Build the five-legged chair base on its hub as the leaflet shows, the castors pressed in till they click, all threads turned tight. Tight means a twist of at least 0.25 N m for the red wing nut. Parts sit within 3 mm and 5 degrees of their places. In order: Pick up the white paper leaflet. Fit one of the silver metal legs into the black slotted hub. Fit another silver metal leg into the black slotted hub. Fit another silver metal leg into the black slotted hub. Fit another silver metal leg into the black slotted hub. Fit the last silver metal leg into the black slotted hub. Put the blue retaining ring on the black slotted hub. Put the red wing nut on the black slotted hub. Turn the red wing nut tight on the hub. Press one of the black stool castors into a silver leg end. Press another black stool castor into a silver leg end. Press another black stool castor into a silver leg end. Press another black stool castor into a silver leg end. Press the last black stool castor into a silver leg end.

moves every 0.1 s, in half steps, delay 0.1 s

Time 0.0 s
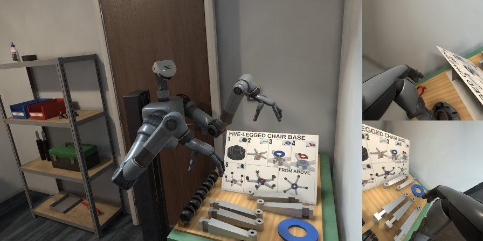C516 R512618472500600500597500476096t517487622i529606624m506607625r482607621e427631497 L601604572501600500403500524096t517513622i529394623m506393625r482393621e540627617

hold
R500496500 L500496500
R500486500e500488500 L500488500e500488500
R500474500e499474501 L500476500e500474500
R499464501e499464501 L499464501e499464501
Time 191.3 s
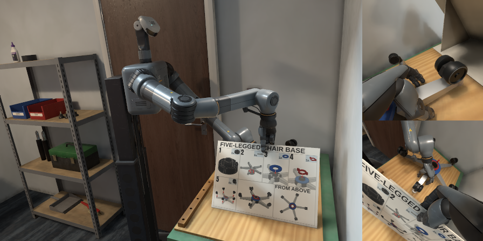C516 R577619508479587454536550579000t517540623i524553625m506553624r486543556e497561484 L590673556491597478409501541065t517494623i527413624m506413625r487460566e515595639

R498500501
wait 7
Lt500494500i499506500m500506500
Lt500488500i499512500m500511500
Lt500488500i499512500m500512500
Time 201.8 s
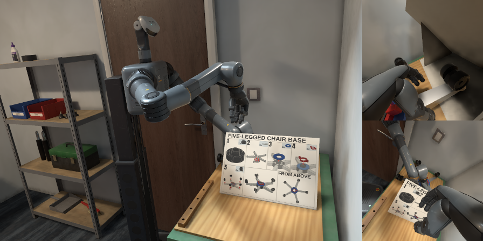C516 R551587521481595475557531576036t517521623i526573624m506573624r487540566e473552468 L591664558491597478409501541072t516498624i528410625m506409624r487460566e516594646

hold
Le489510493
Le478516487
hold
hold
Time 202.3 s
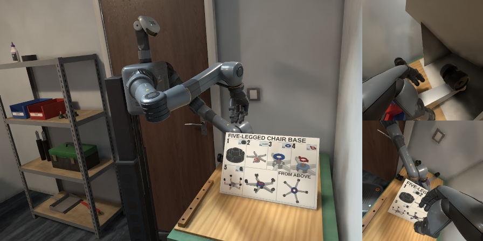C516 R551587521481595475557531576036t517521623i526573624m506573624r487540566e473552468 L590664558491597478409501542072t516498624i528410625m506409624r487460566e514596644

hold
hold
L489482511497504493500
L476462522495508487500
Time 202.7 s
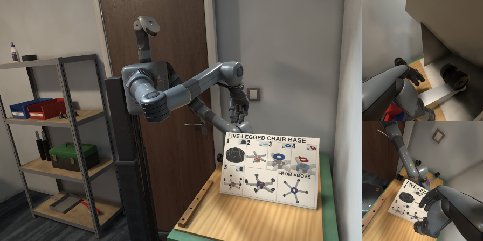C516 R551587520481595475557531576036t517521623i526573624m506573624r487540566e473552468 L590663558493597478410503543072t516498624i528410625m506409624r487460566e513597646

L456448538494508485500
L442442550494506485500
L428452563500496494500
L418464573503488503500
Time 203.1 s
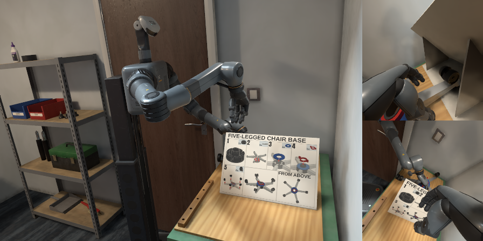C516 R550587521481595475557531576036t517521623i526573624m506573624r487540566e473552468 L578651569501597475411512544072t516498624i528410625m506409624r487460566e502601664

L410476574507488508500
L408484568514490508500
L406492556519494506500
L409502553522498502500
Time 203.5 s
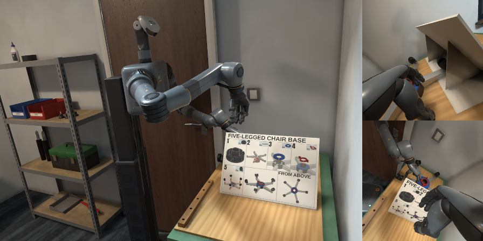C516 R550587518481595476557531576036t517521623i526573624m506573624r487540566e473552468 L559647582499599484408505539072t516498624i528409625m506409624r487460566e488602677

L421506547522502500500
L500498511498500501500 B500500500
hold
hold
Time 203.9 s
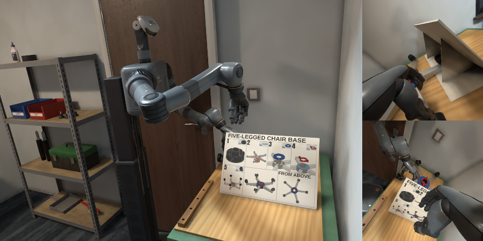C516 R550587519481595476557530576036t517521623i526573624m506573624r487540566e473552468 L556647582499599486408505538072t516498624i528409625m506409624r487460566e487602677

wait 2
L502500510
Le488508492
Le480512486
hold
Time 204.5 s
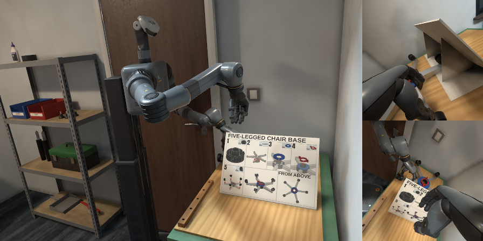C516 R551587521481595475557531576036t517521623i526573624m506573624r487540566e473552468 L557647584499599485408505538072t516498624i528409625m506409624r487460566e484603676

L499500498
R497502491
L499500496
L500500500
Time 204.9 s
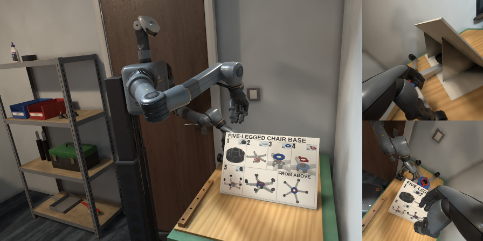C516 R550587520481595475557531576036t517521623i526573624m506573624r487540566e473552468 L556647583499599485408504538072t516498624i528409625m506409624r487460566e484604676

Rt500496500i500504500m500504500 L507498502500498500500
Rt500490500i501509500m500510500 L521494492502494499500
Rt500485500i501514500m500515500 L539490479502490499500
Rt500486500i501513500m500514500 L560484467504486500500
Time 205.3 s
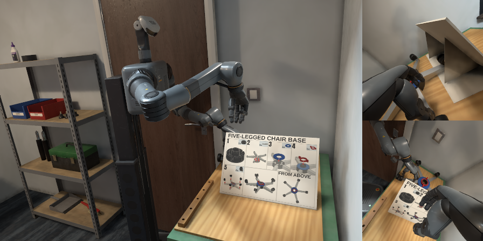C516 R550587521481595475557531576054t517512623i527582625m506582624r487540566e472552468 L561646582500599486406505535072t516498624i528409625m506409624r487460566e487605672

Ri501509500 L577478467506482500500
L590468477506480500500
L595460490506480500500
L593454503506482500500e568474459
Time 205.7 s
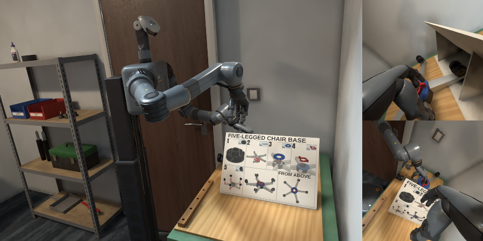C516 R550587520481595475557531576071t516503623i528591625m506591624r487540566e472552468 L580640577501600491402503521072t516498624i528409625m506409624r487460566e500603658

R501500502 L593450514504484500500
L592448517504484500500
L592450517506484500500
L592450517506484500500
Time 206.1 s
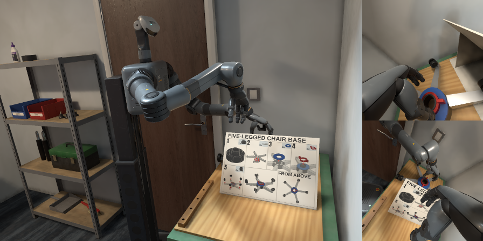C516 R550587520481595475557531576072t516503623i528591625m506591624r487540566e473552468 L600629580501600495400501509072t516498624i528409625m506409624r487460566e514596651

R498500507500502500500 L589450516504484500500
R500506528500510500500 L585454515504484500500
R500512551501520497500 L576458514504486500500
R499520577501530497500 L563466513504490499500
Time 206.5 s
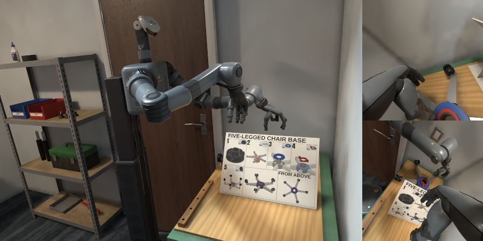C516 R550588526480595477563530571072t516503623i528591625m506591624r487540566e474553469 L618619583500600499400500497072t516498624i528409625m506409624r487460566e525585642

R500526596501538497500 L547474510502492499500
R498532610500542496500 L531482508502494499500
R496538615502546493500 L518488504
R495544613502550493500 L507496502500498500500
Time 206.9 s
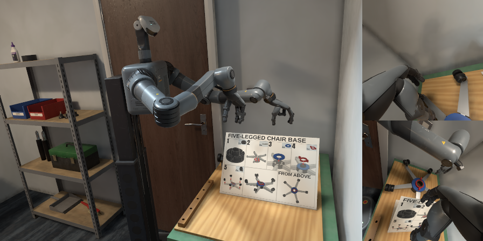C516 R550595549477596484583528549072t516503623i528591625m506591624r487540566e485562476 L626614585500600500400500493072t516498624i528409625m506409624r487460566e530580638

R492550610504550492500
R490558604504550488500
R487568597503552486500
R484578583503552484500
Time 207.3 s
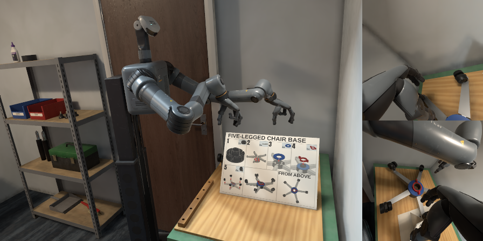C516 R548608572480598495597521514072t516503623i528591625m506591624r487540566e494574491 L626614585500600500400500492072t516498624i528409625m506409624r487460566e530579638

R480586572501550480500
R478594560500550478500
R478600551500546478500 L500498500
R482602539500540483500e485548557
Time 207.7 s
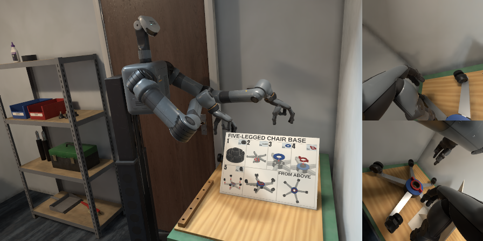C516 R545625585492600500598508481072t516503623i528591625m506591624r487540566e494585502 L626614585500600500400500492072t516498624i528409625m506409624r487460566e530579638

R488596526500532487500
R494580513500520494500
R496562506499512498500
R498542501499508498500
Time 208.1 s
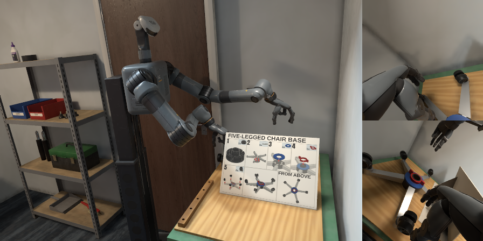C516 R543646590499600500592501461072t516503623i528591625m506591624r487540566e490595514 L626614585500600500400500492072t516498624i528409625m506409624r487460566e530579638

R500526500
R500512500500502500500
hold
hold
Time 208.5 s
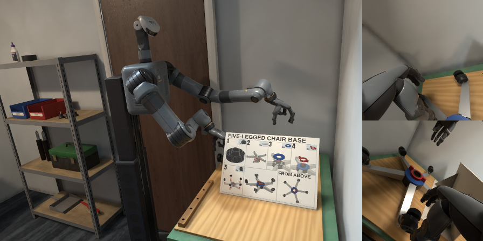C516 R543649590500600500591500459072t516503623i528591625m506591624r487540566e489596515 L626614585500600500400500492072t516498624i528409625m506409624r487460566e530579638

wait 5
R501498502
hold
hold
R499510503500496500500
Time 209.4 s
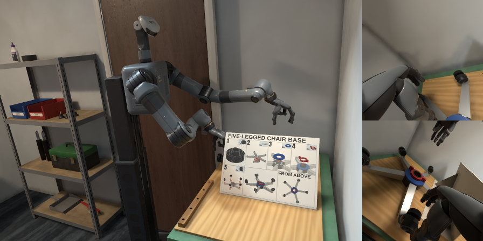C516 R543649590500600500591500459072t516503623i528591625m506591624r487540566e489596515 L626614585500600500400500492072t516498624i528409625m506409624r487460566e530579638

R495524504502492499500e502498495
R495540504e499500498
R498548501
R500542500 L500500500
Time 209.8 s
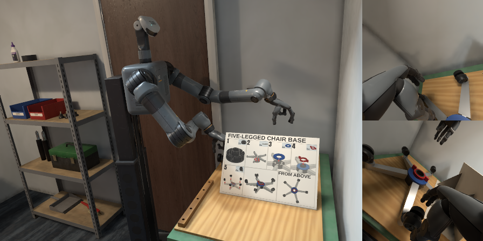C516 R542656591500600501592500462072t516503623i528591625m506591624r487540566e489596515 L626614585500600500400500492072t516498624i528409625m506409624r487460566e530579638

R500528500
R500514500
hold
hold
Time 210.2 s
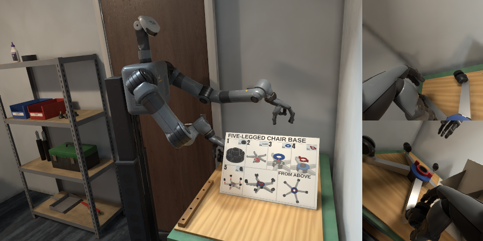C516 R542661591500600501592500462072t516503623i528591625m506591624r487540566e488597516 L626614585500600500400500492072t516498624i528409625m506409624r487460566e530579638

Rt500504500i500497500m500497500
Rt500510500i499491500m500491500
Rt500513500i499487500m500488500
Rt500512500i499488500m500488500
Rt501503500i500499500m500499500
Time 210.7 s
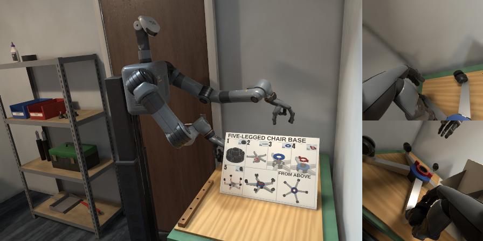C516 R543661591500600501592500462049t516514623i527580625m506580624r487540566e488597516 L626614585500600500400500492072t516498624i528409625m506409624r487460566e530579638

Rt501507500i500497500m500498500r500501498
Rt501515498i500494499m500495499r500500497
Rt501518497i499491499m500492498r500500497
Rt501520497i499488499m500489498r500500497
Rr500500497
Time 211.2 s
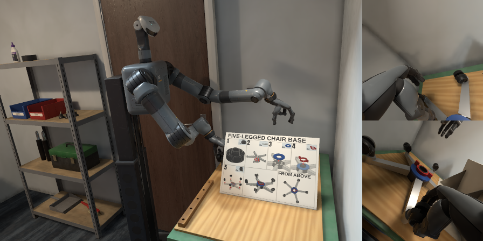C516 R542661591500600501592500462047t517516623i527580625m506580624r487540563e488597516 L626614585500600500400500492072t516498624i528409625m506409624r487460566e530579638

Rr500500497
Rt502520496r500500497
hold
Rr500501498
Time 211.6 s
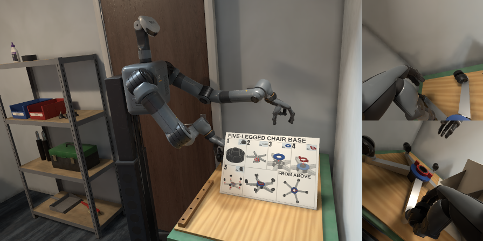C516 R543661591500600501592500462046t516516624i526579625m506579624r487540559e488597516 L626614585500600500400500492072t516498624i528409625m506409624r487460566e530579638

R499500498500498500500
R499500496
R498500494500496500500r500501499
R498502494
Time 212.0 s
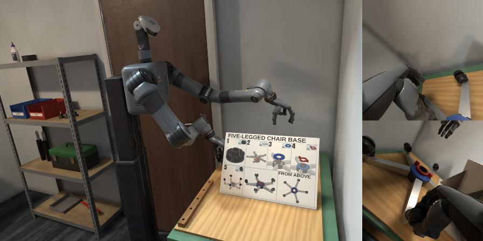C516 R542661590500600501593500463046t517516624i526579625m506579624r487542558e488597515 L626614585500600500400500492072t516498624i528409625m506409624r487460566e530579638

R499500496500498500500
hold
R499500498
hold
Rt501515498i499492499m500493499r500501499
Rt500505500i500497500m500497500r500500499
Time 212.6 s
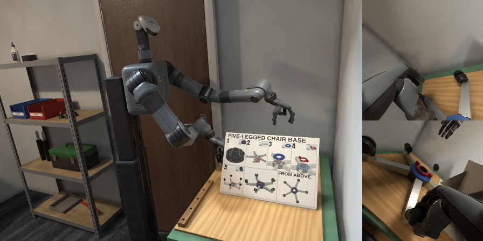C516 R542661590500600501593500464047t517516624i526579625m506579625r487542557e488597514 L626614585500600500400500492072t516498624i528409625m506409624r487460566e530579638

Rt500499500i500501500m500501500r500499500
R499498498t500499500i500501500m500501500r500499501
R499496498t500499500i500502500m500502500
R500490500t500498500i500502500m500502500
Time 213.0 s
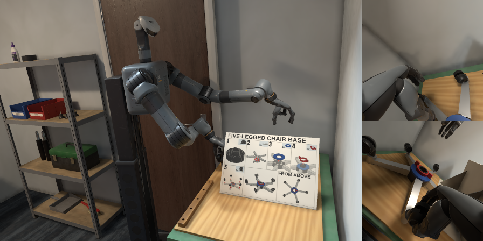C516 R542661590500600501593500464050t517514624i527581625m506581625r487542557e488597514 L626614585500600500400500492072t516498624i528409625m506409624r487460566e530579638

R500480500t500493500i501505500m500505500r500500501
R500464500t500488500i501510500m500510500r500499505
R500452500t500490500i501508500m500508500r500498506e512490491
R500454500t500495500i500504500r500499506e512488493
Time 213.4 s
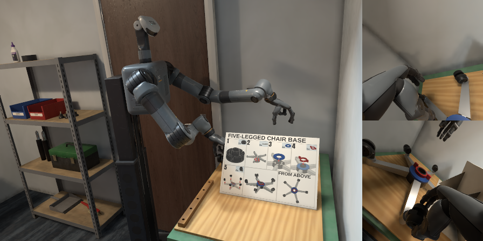C516 R542655589500600501593500464067t517505624i527589625m506589625r487541560e489596513 L626614585500600500400500492072t516498624i528409625m506409624r487460566e530579638

R501458502r500500504
R501446502r500500503
R500432500
R500440500
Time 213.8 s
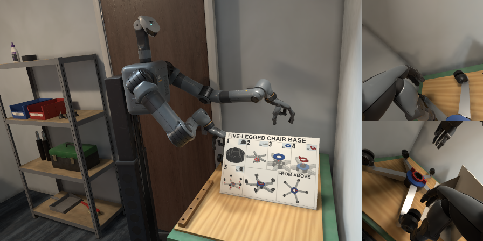C516 R542643590500600501593500464072t517503624i528591625m506591625r487540566e490594512 L626614585500600500400500492072t516498624i528409625m506409624r487460566e530579638

R500460500e513490500
R500480500
hold
hold
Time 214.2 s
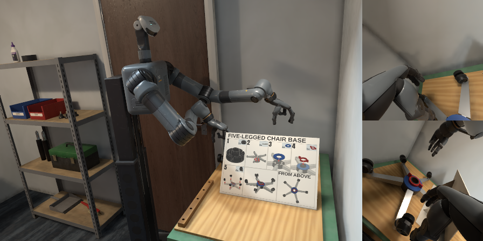C516 R542636590500600501593500464072t517503624i528591625m506591625r487540566e492592511 L626614585500600500400500492072t516498624i528409625m506409624r487460566e530579638

hold
hold
hold
hold
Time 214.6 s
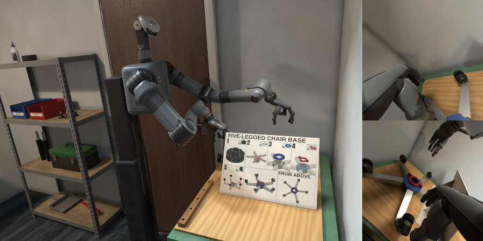C516 R542636590500600501593500464072t517503624i528591625m506591625r487540566e492592511 L626614585500600500400500492072t516498624i528409625m506409624r487460566e530579638

hold
hold
hold
